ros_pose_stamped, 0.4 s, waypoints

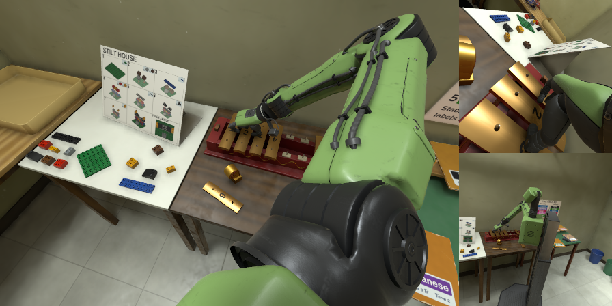R 435 -486 80, 10 -20 -97, 89 46 0, 28, tips 16 17 107, 18 76 107, 6 44 64, -10 43 57. Base. Head -46 53. Camera 101 -53 670, 42 -43 -80, -72 -70 0
pose: {position: {x: 0.4350, y: -0.4856, z: 0.0798}, orientation: {x: 0.516, y: 0.849, z: -0.059, w: 0.097}}
gripper: {position: 0.0283}
thumb: {thumb_x: 0.0157, thumb_y: 0.0167, thumb_z: 0.1073}
index: {index_x: 0.0180, index_y: 0.0756, index_z: 0.1074}
middle: {middle_x: 0.0061, middle_y: 0.0443, middle_z: 0.0639}
ring: {ring_x: -0.0099, ring_y: 0.0427, ring_z: 0.0568}
base: {forward: 0.0000, left: 0.0000, turn_left: 0.000}
head: {pan: -0.801, tilt: 0.921}

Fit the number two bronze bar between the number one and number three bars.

pose: {position: {x: 0.4337, y: -0.4860, z: 0.0786}, orientation: {x: 0.516, y: 0.849, z: -0.059, w: 0.096}}
gripper: {position: 0.0347}
thumb: {thumb_x: 0.0147, thumb_y: 0.0124, thumb_z: 0.1077}
index: {index_x: 0.0141, index_y: 0.0822, index_z: 0.1072}
middle: {middle_x: 0.0061, middle_y: 0.0433, middle_z: 0.0727}
ring: {ring_x: -0.0099, ring_y: 0.0402, ring_z: 0.0654}
base: {forward: -0.0002, left: 0.0000, turn_left: 0.000}
